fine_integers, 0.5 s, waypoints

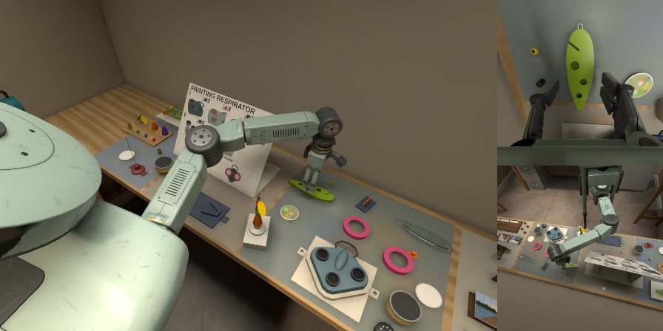R 764 -283 898, 0 1 -100, -99 17 0, 72. Base. Camera 77 -315 1568, 68 27 -68, 38 -93 1
76409,-28344,89821,-20242,23991,102,7163,0,0,0

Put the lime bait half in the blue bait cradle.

76436,-28305,86775,-20297,24040,19,7161,6,15,0
